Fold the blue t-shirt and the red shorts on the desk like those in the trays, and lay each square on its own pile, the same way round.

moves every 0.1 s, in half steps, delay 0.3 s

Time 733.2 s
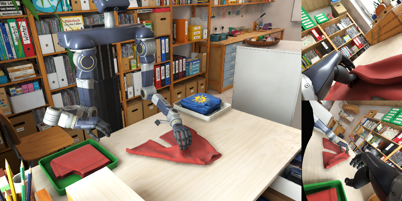C523 R438640483547588506588453510045t515517624i521577625m504577625r487577621l472580609e405638541 L531669495511571431488570570014t515468625i521439625m504440626r488442622l472436609e490638616

Lt500494500i500506500m500506500l500506500
Lt500493499i500507498m500506499l500506500
Lt500491499l500505500
Lt501483494i499509497m500506497
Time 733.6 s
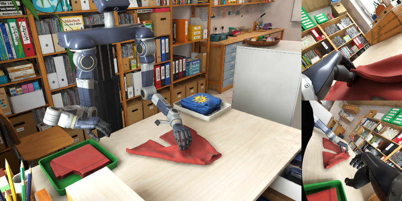C523 R438640483547588506588453510045t515517624i521577625m504577625r487577621l472580609e405638541 L531669495511571431488570570000t515462625i521446626m504448626r487451621l473444610e490638616

Lt503470487i498514494m501509495
Lt505460480i498520490m501512493
hold
L500500500i501520491
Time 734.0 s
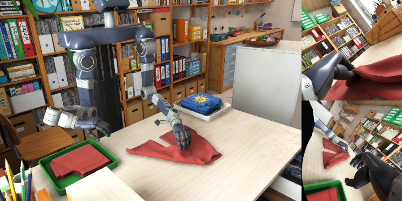C523 R438640483547588506588453510045t515517624i521577625m504577625r487577621l472580609e405638541 L531669495511571431488570570000t514464627i521450625m504450627r487453621l472450610e490638616

Lm496512494
hold
hold
hold
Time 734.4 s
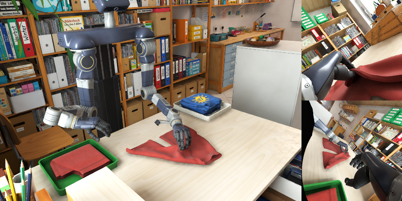C523 R438640483547588506588453510045t515517624i521577625m504577625r487577621l472580609e405638541 L531669495511571431488570570000t515462626i520450625m509450627r487453621l472451610e490638616

L501500502
Lt505462481
hold
hold
L499500503
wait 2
L500500500
hold
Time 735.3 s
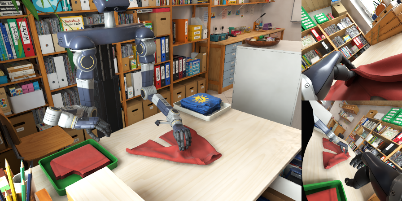C523 R438640483547588506588453510045t515517624i521577625m504577625r487577621l472580609e405638541 L532669494511571431488570570000t515462626i522451625m509450627r487453621l472451610e490638616

L501500502
hold
hold
L498500501
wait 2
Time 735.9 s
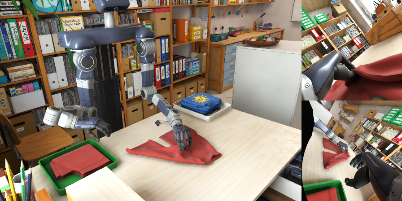C523 R438640483547588506588453510045t515517624i521577625m504577625r487577621l472580609e405638541 L532670494511571431488570570000t515462626i522451625m509450627r487453621l472451610e490638615

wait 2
L500492500500502500500
L498484496504506500500
L498474492508510498500
L499468489512512498500
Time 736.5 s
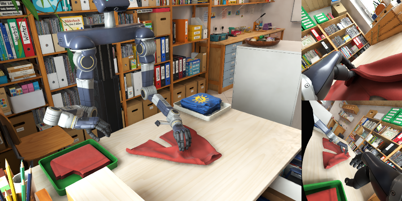C523 R438640483547588506588453510045t515517624i521577625m504577625r487577621l472580609e405638541 L532670494511571431488570570000t515462626i522451625m509450627r487453621l472451610e490638615

L499466485516514496500
L497468481518516495500
L496474480518518495500
L495482478518518495500
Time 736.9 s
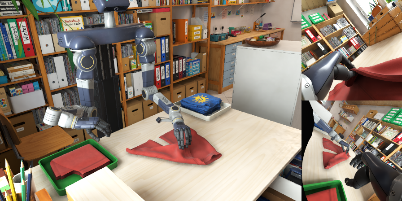C523 R438640483547588506588453510045t515517624i521577625m504577625r487577621l472580609e405638541 L531665492508575434494566575000t515462626i522451625m509450627r487453621l472451610e493638614

L495486473517518493500
L494488472517520493500
L493490470516520491500
L494490467515518490500
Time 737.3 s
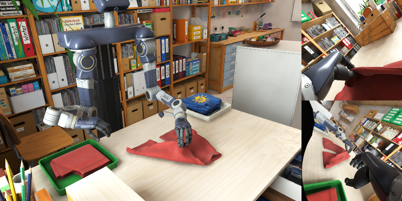C523 R438640483547588506588453510045t515517624i521577625m504577625r487577621l472580609e405638541 L530660488503583444507556583000t515462626i522451625m509450627r487453621l472451610e500637607

L494492467515518490500
L492494468513520491500
L491500466512520489500
L491506466514518488500
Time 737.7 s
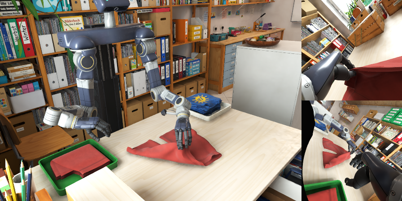C523 R438640483547588506588453510045t515517624i521577625m504577625r487577621l472580609e405638541 L529659482501588453520545587000t514462626i522451625m509450627r487453621l472451610e509634597

L491512466514518488500
L494518467513518486500
L492524468512516484500
L491528471512516484500
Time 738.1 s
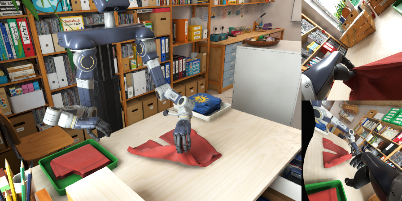C523 R438640483547588506588453510045t515517624i521577625m504577625r487577621l472580609e405638542 L528659474503593463536534587000t514462626i522451625m509450627r487453621l472451610e516628587

L493528474510516485500
L493528479507516487500
L493528483505514488500
L495526487503512489500
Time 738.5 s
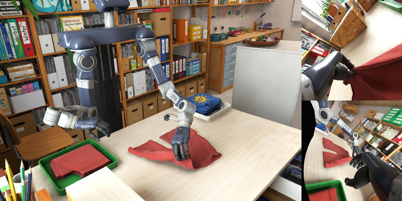C523 R438640483547588506588453510045t515517624i521577625m504577625r487577621l472580609e405638542 L526665466509596473552518584000t514462626i522450625m509450627r487453621l472451610e519620575

L497520490502508492500
L497514495502506495500
hold
L499502503
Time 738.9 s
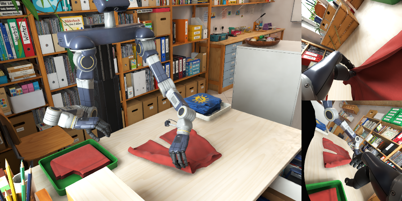C523 R438640483547588506588453510045t515517624i521577625m504577625r487577621l472580609e405638542 L525671462515596477562509578000t514462626i522451625m509449627r487453621l472451610e519614567

hold
hold
hold
hold
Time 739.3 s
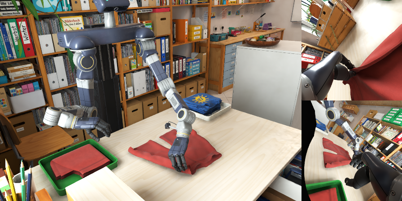C523 R438640483547588506588453510045t515517624i521577625m504577625r487577621l472580609e405638542 L525673461517596477564507577000t514462626i522451625m509449627r487453621l472451610e518612565

hold
L499498498502500499500
L498498496504498495500
L496498493504498495500
L497500495504498495500
L497498495504498495500
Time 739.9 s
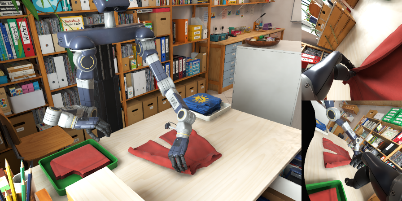C523 R438640483547588506588453510045t515517624i521577625m504577625r487577621l472580609e405638542 L525673460518596478564506577000t514462626i522451625m509449627r487453621l472451610e518611564

L497498495
L499500498502500499500
hold
hold
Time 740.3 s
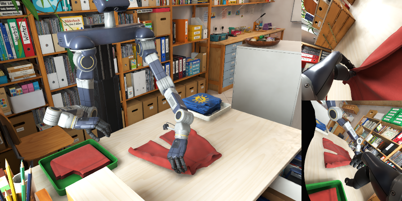C523 R438640483547588506588453510045t515517624i521577625m504577625r487577621l472580609e405638542 L524674459521596482563501578000t514461626i522450625m509449627r487453621l472451610e517608561

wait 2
L499498503t505467484i498516492m496511493r500499501l500498500
Lt503484493i499500499m496500497r499491501l497491501
Lt502506498i500488500m497487498r500484501l499483501
Lt502514500i501484500m500481501r500482500l500481500
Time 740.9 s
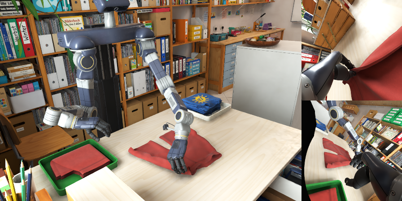C523 R438640483547588506588453510045t515517624i521577625m504577625r487577621l472580609e405638542 L524674458521596483563500578000t514461626i522450625m508449627r487453621l472451610e516607559

Lt502518500i500484499m500485499l502489499
Lt500511501i500491500m500494500r500494499l502494499
Lt500503500i500497500
Lm500501500
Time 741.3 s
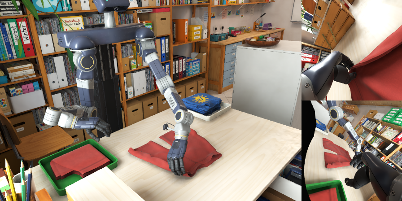C523 R438640483547588506588453510045t515517624i521577625m504577625r487577621l472580609e405638542 L524674458521596483563500578011t515465624i521440625m504438626r487438622l471435611e516607559

Li500501500
L499500503
hold
hold
hold
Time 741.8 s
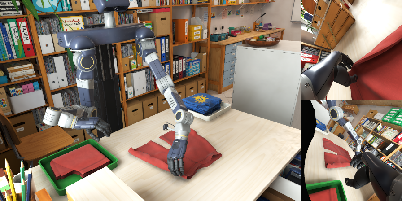C523 R438640483547588506588453510045t515517624i521577625m504577625r487577621l472580609e405638542 L524674458521596483563500578028t515475624i521431625m504432625r487432621l473429610e516607559

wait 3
L493500495
L485500485
L477498478
L470494478
L467482481
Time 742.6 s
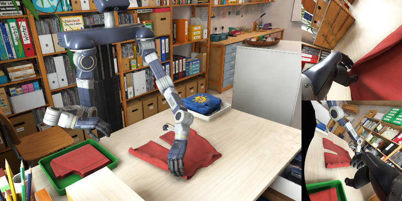C523 R438640483547588506588453510045t515517624i521577625m504577625r487577621l472580609e405638542 L524674458521596483563500578028t515475624i521432625m504432625r487432621l473429610e516606558

L474468485
L481462494
L486460508
L490464519501500502500
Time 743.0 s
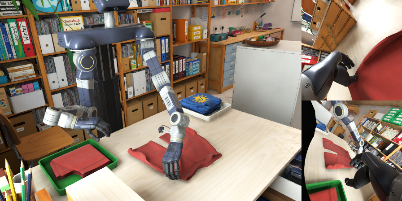C523 R438640483547588506588453510045t515517624i521577625m504577625r487577621l472580609e405638542 L518673452521596483563500578028t515475624i521432625m504432625r487432621l473429610e510598551

L491464525503500505500
L490466532505502504500
L490468540505502504500e527522529
L493470547506502506500e527522533
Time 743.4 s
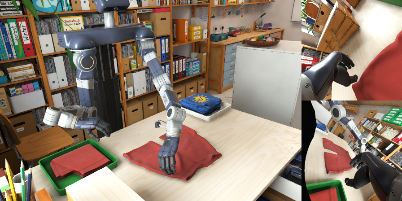C523 R438640483547588506588453510045t515517624i521577625m504577625r487577621l472580609e405638542 L514665452521596483563500578028t515475624i521432625m504432625r487432621l473429610e513604555

L498472551506504508500
L501478545506504506500
L501484536505502504500
L501492520
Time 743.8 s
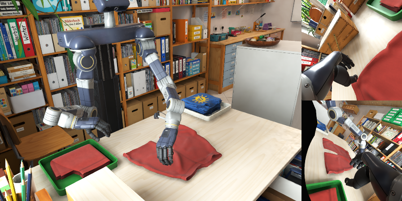C523 R438640483547588506588453510045t515517624i521577625m504577625r487577621l472580609e405637542 L512658460517597486564500577028t515475624i521432625m504432625r487432621l473429610e519609563

L502498508501500502500
hold
L499498503
R501498502t500504500i500496500m500496500r500496500l500496500 L501498502t500502500i500497500m500497500r500497500l500497500
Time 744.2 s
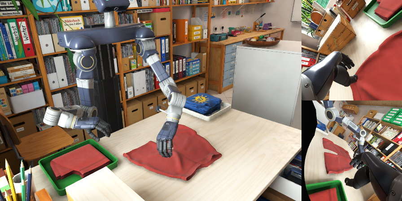C523 R438640483547588506588453510045t515517624i521577625m504577625r487577621l472580609e405637542 L512655467514598488565500576028t515475624i521432625m504432625r487432621l473429610e521613568

R511500499500502500500t500505500i500495500m500495500r500495500 L510496506
R522504495500504500500t500505500i500495500m500495500l500496500 L520494512498502501500i500498500m500498500
R536506490499506503500i500499500m500499500r500497500l500497500 L532494517
R545508487499506503500t501513498i500494499m500497499e516504500 L543494520496500500500
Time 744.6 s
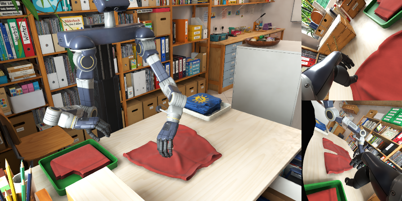C523 R439640483547588506588453509041t515518624i521575625m504575625r487575621l472577609e405637542 L513655468513598489565500576031t515476624i521430625m504430625r487430621l473428610e521613568

R558510485499508503500t500502500i500498500m500499500e522504502 L552492524496502500500
R566514487497508504500t500509498i500494499m500496499e519502506 L558492528496502500500
R567514498497506504500t499495501i500502501m500500501 L563490529496502500500
R565512511498504505500 L564494531497502499500
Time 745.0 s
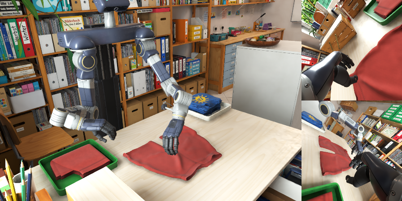C523 R447642480546589504589454506027t516528624i521569625m504571625r487571621l472574609e407638542 L520654471513598486566502575033t515477624i521429625m504429625r487429621l473427610e523614570

R560510527498500505500 L561496529496502497500
R556510540499498507500t500497500i500501500m500501500 L556500529
R553508549499494507500 L552502529498500496500
R558506553498488508500 L550502525498500496500
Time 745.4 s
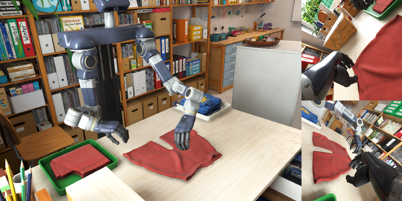C523 R460645479543591502590457503029t515526624i521570626m504570625r487571621l472574609e411638544 L532653476513598484567504574033t515477624i521429625m504429625r487429621l473427610e528615575

R562508555498484510500 L547504525498502496500
R562508557498484510500 L545504524498502496500
R564506556498482510500 L541504521496500497500
R565506558498482510500 L540504519496500497500
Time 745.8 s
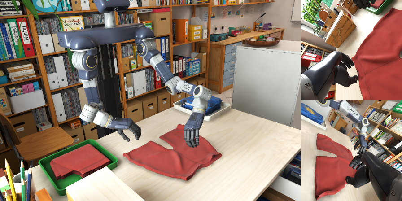C523 R474648490536593503593464509033t515523624i521571626m504571625r487571621l472574609e415638551 L546653482515597482567504574033t515477624i521429625m504429625r487429621l473427610e531615579

R562508557498482508500 L535506518498500496500
R560508556498484508500 L532504517498500496500
R558508557498484508500 L528504514
R554508559497484506500 L527506513499502498500
